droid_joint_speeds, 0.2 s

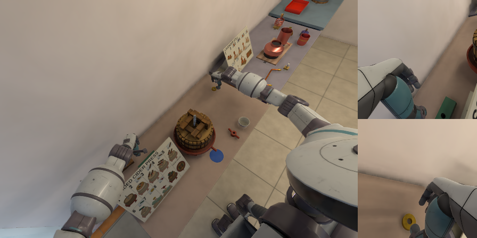R joints 58 46 -34 68 34 -52 33, 852 -558 57, 5 -1 -100, 94 -35 5, 33, tips 23 21 138, 23 95 140, 8 54 93. L joints 123 61 -121 110 64 -35 42, 712 263 224, -1 -4 -100, -93 37 -1, 48, tips 22 -23 153, 29 -93 155, 5 -92 155. Torso joints 492. Base. Camera 244 264 1104, 44 -30 -85, -64 -77 -6

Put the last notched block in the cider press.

[0.01, 0.00, 0.00, -0.01, 0.00, 0.00, -0.01, 0.72, 0.000, 0.000, 0.000, 0.000, 0.000, 0.000, 0.000, 0.000, 0.000, -0.19, 0.13, -0.03, -0.32, 0.02, 0.21, 0.12, 0.59, 0.000, 0.000, 0.000, 0.000, 0.000, 0.000, 0.000, 0.000, 0.000, -0.002, 0.000, 0.000, 0.00]
